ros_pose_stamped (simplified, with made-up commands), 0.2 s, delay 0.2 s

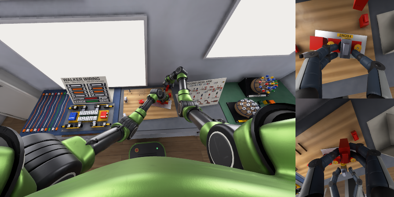R 670 -256 887, -2 1 -100, -38 -93 0, 15, tips 0 -16 144, 12 16 146, -12 16 146. L 558 -197 848, 33 -11 -94, -28 -96 1, 33, tips 0 26 145, 12 -24 146, -12 -24 146. Base. Camera 101 -7 1703, 49 -4 -87, -8 -100 0
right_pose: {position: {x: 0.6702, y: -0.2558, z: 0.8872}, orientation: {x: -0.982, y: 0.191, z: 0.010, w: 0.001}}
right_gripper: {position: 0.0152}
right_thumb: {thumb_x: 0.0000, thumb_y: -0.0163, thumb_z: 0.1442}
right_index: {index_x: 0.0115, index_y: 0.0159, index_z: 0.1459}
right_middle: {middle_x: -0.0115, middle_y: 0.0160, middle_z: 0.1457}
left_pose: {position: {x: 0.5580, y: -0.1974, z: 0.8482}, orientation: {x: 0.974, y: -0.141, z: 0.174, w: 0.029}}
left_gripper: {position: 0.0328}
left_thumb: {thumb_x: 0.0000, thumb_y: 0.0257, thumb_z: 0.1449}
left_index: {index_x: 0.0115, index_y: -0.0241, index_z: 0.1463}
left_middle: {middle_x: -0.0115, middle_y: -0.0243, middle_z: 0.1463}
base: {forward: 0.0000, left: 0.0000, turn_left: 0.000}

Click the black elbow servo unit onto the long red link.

right_pose: {position: {x: 0.6316, y: -0.2313, z: 0.9135}, orientation: {x: -0.985, y: 0.174, z: -0.001, w: -0.009}}
right_gripper: {position: 0.0002}
right_thumb: {thumb_x: 0.0000, thumb_y: 0.0113, thumb_z: 0.1301}
right_index: {index_x: 0.0115, index_y: -0.0115, index_z: 0.1314}
right_middle: {middle_x: -0.0115, middle_y: -0.0114, middle_z: 0.1312}
left_pose: {position: {x: 0.5458, y: -0.1567, z: 0.8828}, orientation: {x: 0.919, y: -0.317, z: 0.232, w: -0.041}}
left_gripper: {position: 0.0335}
left_thumb: {thumb_x: 0.0000, thumb_y: 0.0261, thumb_z: 0.1449}
left_index: {index_x: 0.0115, index_y: -0.0245, index_z: 0.1463}
left_middle: {middle_x: -0.0115, middle_y: -0.0249, middle_z: 0.1462}
base: {forward: 0.0001, left: 0.0000, turn_left: 0.000}
